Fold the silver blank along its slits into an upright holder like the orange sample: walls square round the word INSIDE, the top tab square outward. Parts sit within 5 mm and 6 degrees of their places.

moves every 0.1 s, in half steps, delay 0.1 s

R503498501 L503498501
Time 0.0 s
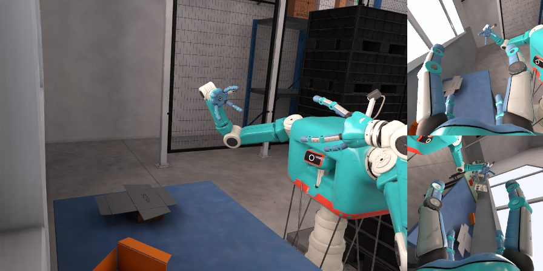C513 R527540577537512408418458462126t500427623i572500623m500572623r428500623e545592645 L579532447446507584574457551126t500573623i573500623m500427623r427500623e630597409

R503494501 L503494501
R503482501e501488497 L503484501e504486500
R503470501e503474497 L503470501e506472499
R504458500e503462497 L504460500e509460500
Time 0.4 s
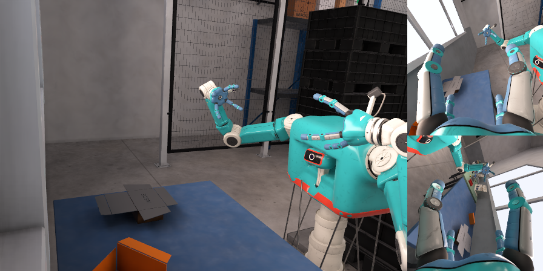C513 R527537577537512408418458462126t500427623i572500623m500572623r428500623e545591645 L579530447446507584574457551126t500573623i573500623m500427623r427500623e631595409

R503452501e503454497 L503452501e506454499
R502442499e500446496 L502442499e504444498
R502444499e500448496 L502444499e504446498
R503452501e501456497 L503452501e504454500
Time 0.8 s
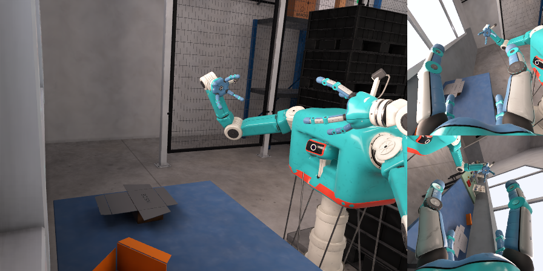C513 R528526577537512408418458462126t500427623i572500623m500572623r428500623e545581644 L579519447446507584575457551126t500573623i573500623m500427623r427500623e632585408

R501458502e504460498 L501456502e504460500
R500458500e504460498 L501456502e504460500
R502458499e504460498 L502460499e505462502
R503456501e504458498 L502458499e505460502
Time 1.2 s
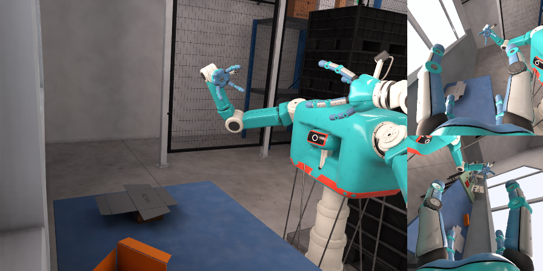C513 R528517577537512408418458462126t500427623i572500623m500572623r428500623e546571643 L579510447446508584574457551126t500573623i573500623m500427623r427500623e633575408

R501454502e502456499 L503452501e504456500
R500456500e502458499 L501454502e504456500
R502458499e501460497 L500458500e503460501
R502458499e502460499 L502460499e503462501
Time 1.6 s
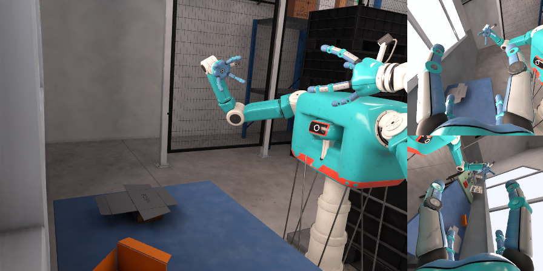C513 R527508577537512408418458462126t500427623i572500623m500572623r428500623e546562643 L579501447446507584574457551126t500573623i573500623m500427623r427500623e633566409

R503460501e502462499 L503460501e504462500
R501460502e502464499 L501460502e504462500
R503466501e504468498 L500466500e507468501
R502478499e504478500 L502478499e508478503
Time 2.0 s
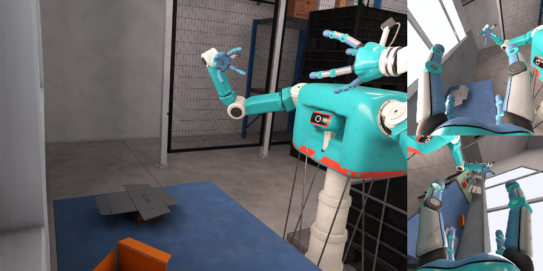C513 R527500577537512408418458462126t500427623i572500623m500572623r428500623e546554643 L579493447446507584575457551126t500573623i573500623m500427623r427500623e634557409

Re504492498
hold
hold
hold
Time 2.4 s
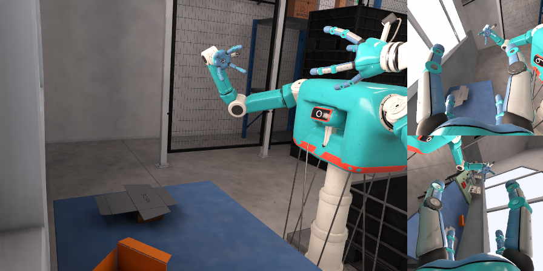C513 R527499577537512408418458462126t500427623i572500623m500572623r428500623e547551642 L579492447446507584574457551126t500573623i573500623m500427623r427500623e635554409

hold
B501500500
B509500502
B523500506
